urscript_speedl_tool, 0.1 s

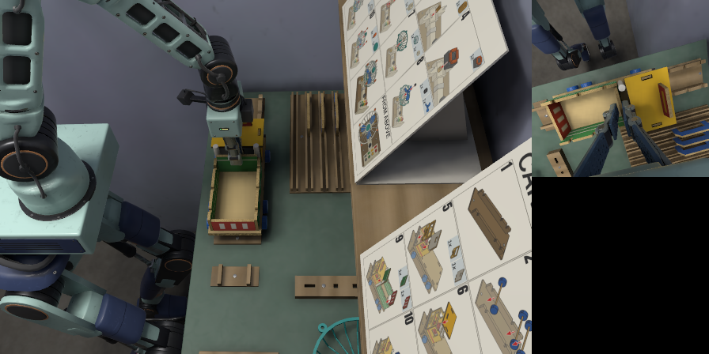R -130 913 701, 1 100 5, 4 -5 100, 11. Base. Camera 1024, -6 82 57, 100 7 0

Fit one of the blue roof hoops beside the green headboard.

speedl(in_tool([-0.001, 0.003, -0.089, 0.00, 0.00, 0.00]), a=5)
rq_move(235)
set_base([0.000, 0.000, 0.00])
